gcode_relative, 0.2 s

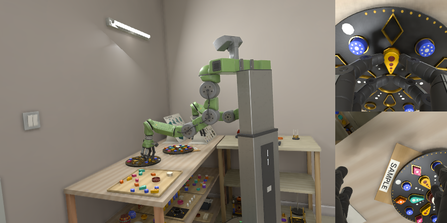R 495 -55 118, 0 0 -100, 0 100 0, 126, tips 18 -74 147, 18 74 147, -18 74 147, -18 -74 147. L 522 434 33, 17 4 -98, -24 97 0, 19, tips 18 17 147, 18 -17 147, -18 -11 144, -18 11 144. Base. Camera -940 1307 497, 80 -60 -7, -60 -80 -7

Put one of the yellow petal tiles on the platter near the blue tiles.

T2 G91 G1 X0.0 Y0.0 Z0.0 A0.0 B0.0 C0.0 S5.0
T2 M100 (thumb) 0.0 7.8 2.2
T2 M100 (index) 0.0 -6.3 2.1
T2 M100 (ring) 0.0 -1.5 -1.2
